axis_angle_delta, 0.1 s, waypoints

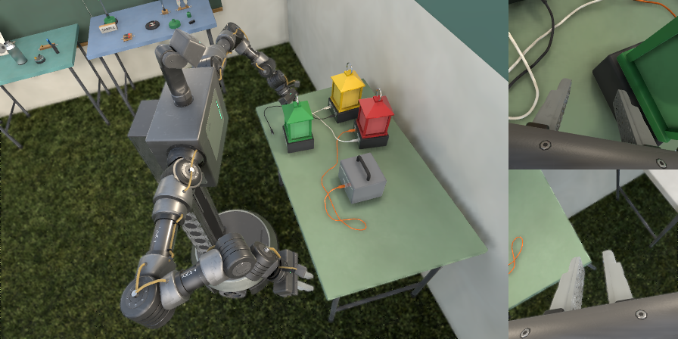R 456 -521 407, 62 2 -79, 0 -100 -2, 23. L 423 480 95, 53 -41 -74, -44 -88 18, 50. Base. Camera 448 -825 1374, -15 58 -80, 99 8 -13

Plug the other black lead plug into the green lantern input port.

right position: 0.0 0.0 0.0; rotation: -0.27 -0.42 -0.87 0.4
left position: -4.6 -1.0 -0.3; rotation: 0.19 -0.13 -0.97 13.7
base: 0.0 0.0 0.0
